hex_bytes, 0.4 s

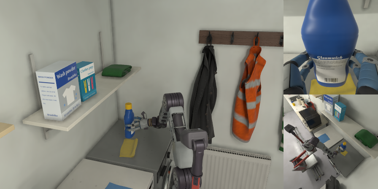R -111 929 1668, -94 20 27, 28 0 96, 93, tips 18 -55 147, 18 53 147, -18 54 147, -18 -54 147. Base. Camera 2003, -1 38 92, 100 2 0

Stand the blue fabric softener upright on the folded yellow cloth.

4F084C9C1800800800625800800800800800800800800800800800800800800800
